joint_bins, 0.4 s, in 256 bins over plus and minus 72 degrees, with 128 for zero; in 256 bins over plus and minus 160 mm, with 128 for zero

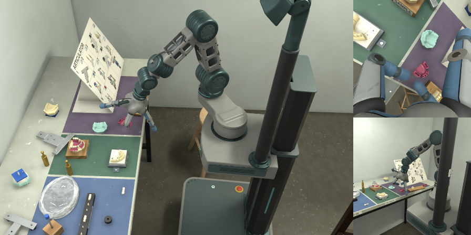R joints 56 -87 7 130 12 23 120, 503 -3 72, 37 0 -93, -8 -100 -3, 18, tips 0 -18 127, 124 0 138, 0 18 128, -124 0 138. Torso joints 583. Base. Camera 191 1115 1221, 6 -71 -70, -99 -10 2

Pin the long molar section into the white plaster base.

140 150 130 122 113 143 110 28 128 128 128 128 128 128 128 128 128 128 128 128 128 128 128 128
